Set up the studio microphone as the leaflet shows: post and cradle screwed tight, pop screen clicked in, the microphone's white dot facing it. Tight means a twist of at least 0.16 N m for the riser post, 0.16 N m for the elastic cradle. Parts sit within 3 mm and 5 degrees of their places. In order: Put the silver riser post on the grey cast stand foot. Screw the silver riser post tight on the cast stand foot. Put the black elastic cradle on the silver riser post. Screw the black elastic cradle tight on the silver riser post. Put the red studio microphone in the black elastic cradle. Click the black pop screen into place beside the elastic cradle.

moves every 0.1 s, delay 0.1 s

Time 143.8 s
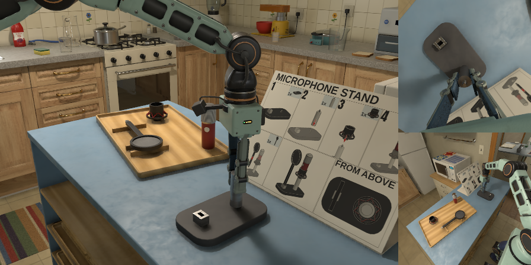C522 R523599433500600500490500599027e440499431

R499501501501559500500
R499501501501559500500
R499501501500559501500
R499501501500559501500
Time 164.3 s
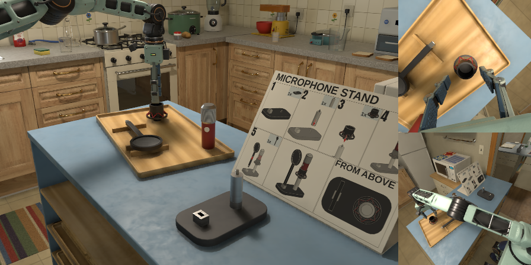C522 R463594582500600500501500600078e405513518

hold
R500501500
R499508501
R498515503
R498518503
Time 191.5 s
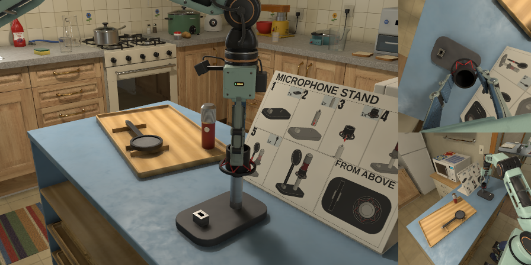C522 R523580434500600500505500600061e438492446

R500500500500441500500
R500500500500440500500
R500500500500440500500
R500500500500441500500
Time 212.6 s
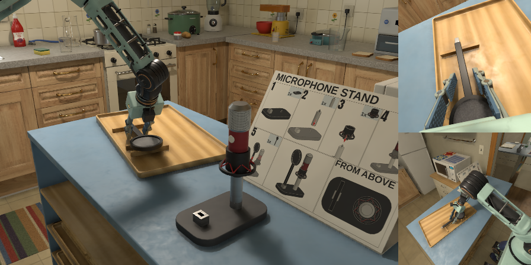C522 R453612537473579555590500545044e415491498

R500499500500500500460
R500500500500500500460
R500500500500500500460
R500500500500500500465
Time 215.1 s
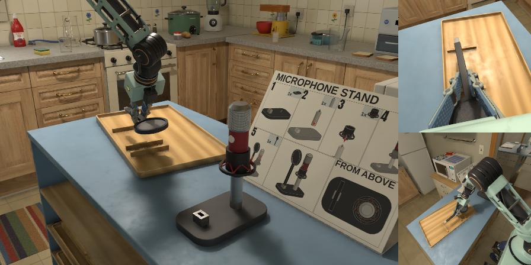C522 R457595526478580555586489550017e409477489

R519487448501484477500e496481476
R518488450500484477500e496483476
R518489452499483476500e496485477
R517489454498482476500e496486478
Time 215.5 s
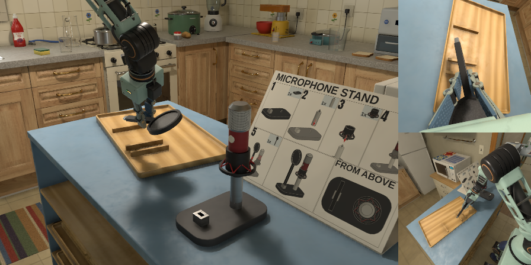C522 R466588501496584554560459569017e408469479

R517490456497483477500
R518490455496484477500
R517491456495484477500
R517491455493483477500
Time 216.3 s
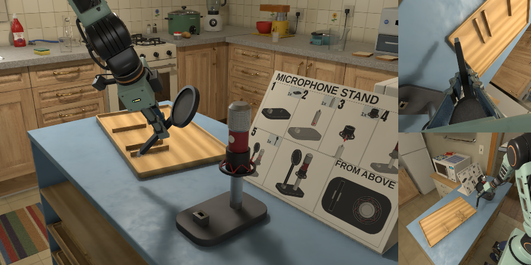C522 R482579461530582549485453587017e407461459

R523492450490485478500e512504479
R525493447489485478500e515508478
R527495448489486479500e518512478
R529496449489488481500
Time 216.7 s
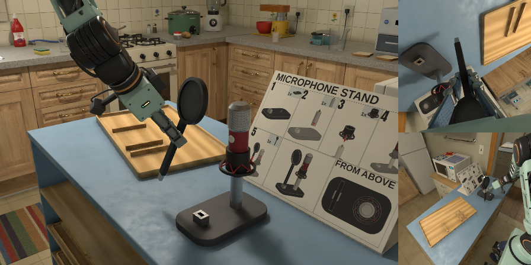C522 R492576439546576546452477585017e412463450

R527499459492492486500
R522502472495496492500
R515503485
R506502495499500499500
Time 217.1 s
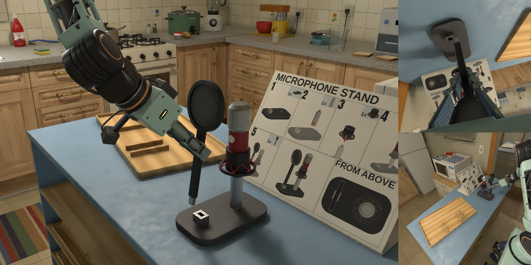C522 R503575421555571544439499579017e421470442

R501500500
hold
hold
R501502500501500499500
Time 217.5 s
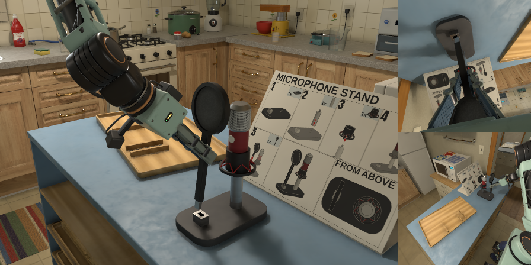C522 R505576420556571543439500579017e422471441

R502503499501500498500
R502504499
R501504499
R500504499
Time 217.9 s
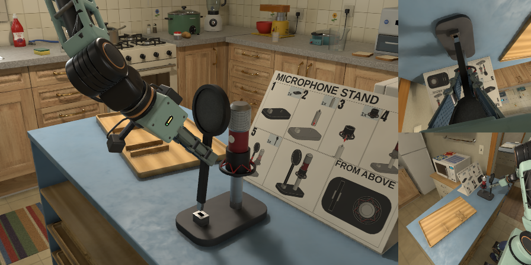C522 R505577420557569544439501579017e423472440

R500505499
R500505500
R500503501
R500502501
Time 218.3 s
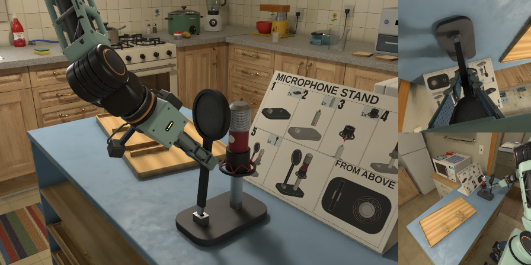C522 R505579419557569544439501579017e424473440

R501501501
R502501501
hold
R499501500502500498500
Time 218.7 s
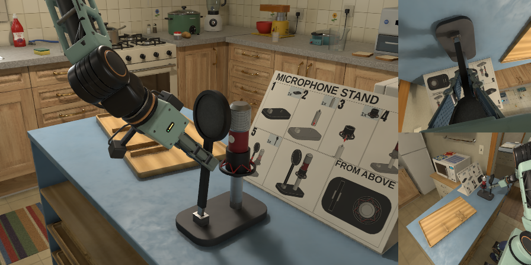C522 R506579420557569544439501579017e424473440

R497502498504500496500
R494503497505500495500
R493503496505500495500
R495502497503500497500
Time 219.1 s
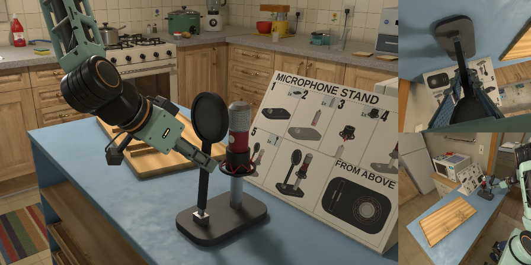C522 R505580419560566546439501579017e425474437

hold
hold
R498502499501500499500
R496504498503500497500
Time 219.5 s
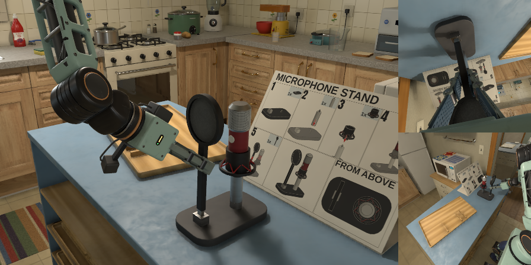C522 R504581418563562548439501579017e425475435

R497506498
R499507500
R500506501
R500504501
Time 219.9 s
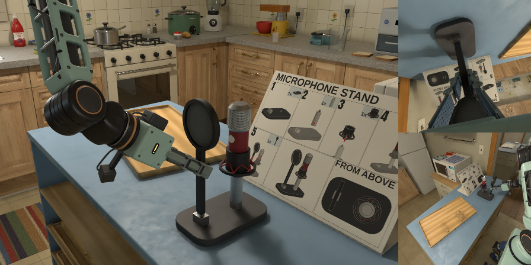C522 R503583417564559549439501579017e427477432

R500505501
R499505501
hold
hold
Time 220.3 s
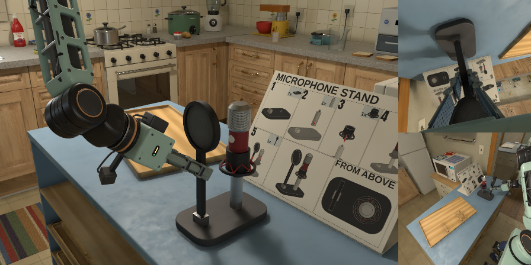C522 R503584417565558549439501579017e427478432

R499502502
R499499502
hold
hold
hold
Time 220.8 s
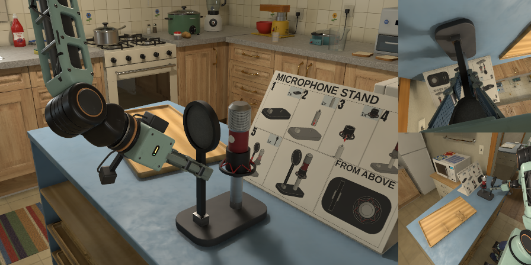C522 R503584417564559549439501579017e427477432

R499500501500500501527
hold
hold
hold
hold
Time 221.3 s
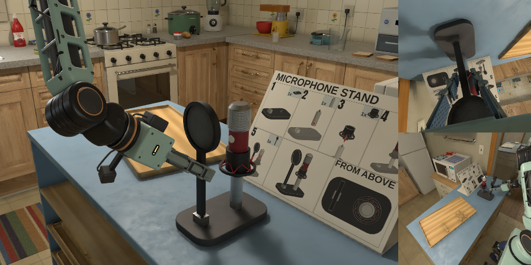C522 R503584418564559549439500579040e427477432

hold
R499499499
R493493494
R484486488
R477479483e487487497
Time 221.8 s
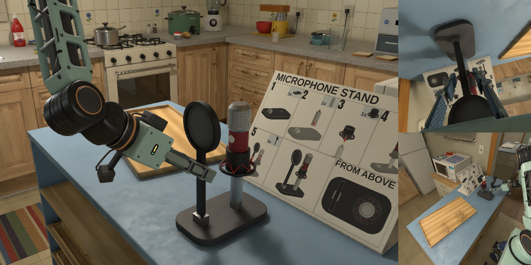C522 R502583416564559549439500579044e426476432

R475476481
R478479483
R483484487
R491491493
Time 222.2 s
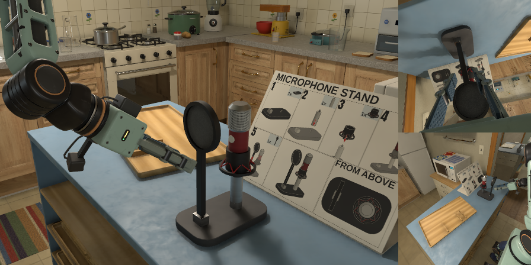C522 R491573409564559549439501580044e420470430

hold
hold
hold
hold
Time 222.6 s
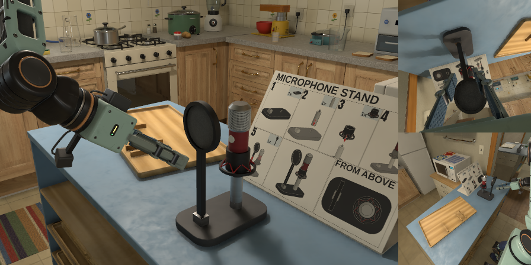C522 R489571407564559549439500579044e418469430

hold
hold
hold
hold
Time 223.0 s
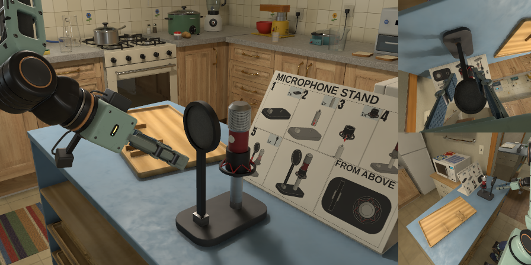C522 R489571407564559549439500579044e418469430

hold
hold
hold
hold
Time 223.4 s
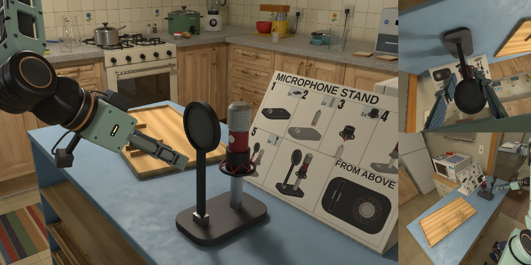C522 R489571407564559549439500579044e418469430

done
